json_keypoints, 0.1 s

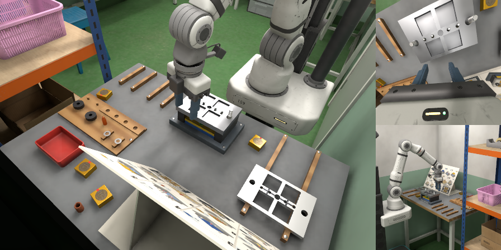R 469 -98 113, -1 0 -100, 27 96 0, 52. Camera 850 153 545, -57 -36 -74, -58 81 6
{"arm": {"points": [469.8, -97.7, 232.8, 459.4, -132.2, 112.8, 478.7, -62.8, 112.8]}}

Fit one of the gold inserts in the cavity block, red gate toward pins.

{"arm": {"points": [511.4, -115.3, 225.0, 512.5, -151.6, 105.1, 509.7, -79.6, 104.9]}}
